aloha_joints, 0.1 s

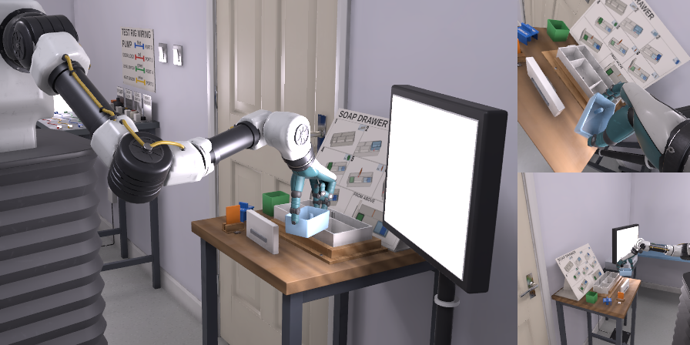R joints 3 52 101 56 -63 -4, 462 -446 109, 0 0 -100, 97 22 0, 84, tips 15 -3 124, 24 96 125, 6 96 126, -10 42 56, -22 42 51. Torso joints 442. Base. Camera -520 -1436 543, 63 74 -24, 76 -65 0
[0.055, 0.912, 1.768, 0.975, -1.096, -0.075, 0.88, 0.015, -0.003, 0.124, 0.024, 0.096, 0.125, 0.006, 0.096, 0.126, -0.010, 0.042, 0.056, -0.022, 0.042, 0.051, 0.442, 0.000, 0.000, 0.000]

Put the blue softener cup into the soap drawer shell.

[0.100, 0.770, 1.786, 0.651, -1.188, 0.236, 0.73, 0.017, 0.021, 0.125, 0.023, 0.082, 0.126, 0.006, 0.086, 0.125, -0.011, 0.042, 0.056, -0.021, 0.041, 0.052, 0.442, 0.000, 0.000, 0.000]
